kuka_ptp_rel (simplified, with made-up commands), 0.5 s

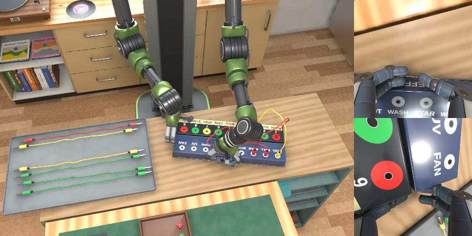R joints -24 7 88 13 -109 42, 491 -52 16, 35 -8 -93, 90 -25 35, 19, tips 0 -18 129, 12 18 131, -12 17 131. L joints -1 28 57 40 -91 73, 633 140 22, 9 -1 -100, -24 -97 -1, 20, tips 0 18 130, 12 -17 130, -12 -21 131. Torso joints 635. Base. Camera 1293 -111 1269, -59 6 -81, 10 99 0

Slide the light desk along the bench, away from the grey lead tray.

R: PTP_REL {A1 0.30, A2 -0.13, A3 0.06, A4 0.01, A5 0.10, A6 -0.71}
R: GRIP(2.3)
R: SET_index({index_x 0.0, index_y -1.0, index_z -0.2})
L: PTP_REL {A1 -0.19, A2 0.08, A3 -0.10, A4 -0.09, A5 0.12, A6 0.15}
L: GRIP(19.9)
L: SET_middle({middle_x 0.0, middle_y 5.0, middle_z 0.1})
SET_base({forward 0.0, left 0.1, turn_left 0.04})
